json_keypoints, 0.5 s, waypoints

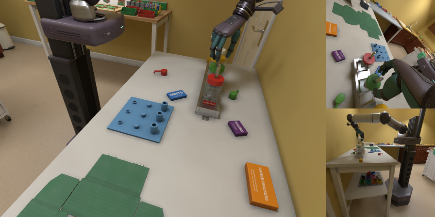R 629 -28 1042, 0 0 -100, -65 -76 0, 47, tips 15 16 124, 24 78 126, 7 77 126, -10 40 66, -21 40 59. Base. Camera 582 -708 1289, -18 76 -63, 96 28 7
{"arm": {"points": [629.5, -28.2, 1161.8, 651.2, -2.6, 1041.8, 607.5, -53.2, 1041.8], "thumb": [15.4, 15.8, 124.5], "index": [24.0, 78.1, 125.7], "middle": [6.5, 77.3, 125.6], "ring": [-10.0, 40.1, 66.0], "little": [-21.1, 39.5, 59.3]}, "base": [0.0, 0.0, 0.000]}

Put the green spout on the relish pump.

{"arm": {"points": [699.7, -17.8, 1131.8, 701.3, 12.8, 1011.9, 697.3, -47.9, 1011.7], "thumb": [15.4, 17.2, 124.5], "index": [23.3, 75.9, 125.0], "middle": [6.1, 76.1, 125.5], "ring": [-10.0, 40.0, 66.0], "little": [-20.9, 39.5, 59.4]}, "base": [-0.5, 0.5, 0.000]}
